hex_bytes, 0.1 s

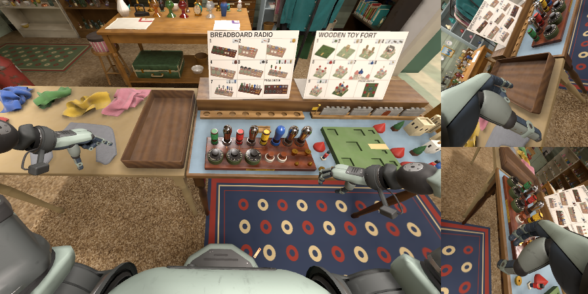R 359 510 221, -1 100 0, -73 -1 68, 38, tips 12 14 104, 20 64 105, 5 64 105, -8 34 55. L -374 421 282, 0 100 0, -52 1 -86, 61, tips 12 11 103, 13 -89 104, 5 -36 62, -9 -34 55. Base. Camera 1396, 0 80 59, 100 -1 0

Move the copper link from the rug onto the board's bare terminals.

80080080080080080087F8008008008008008008008008008008008008008008008008008003D280080080080080080080080080080080080069C804800
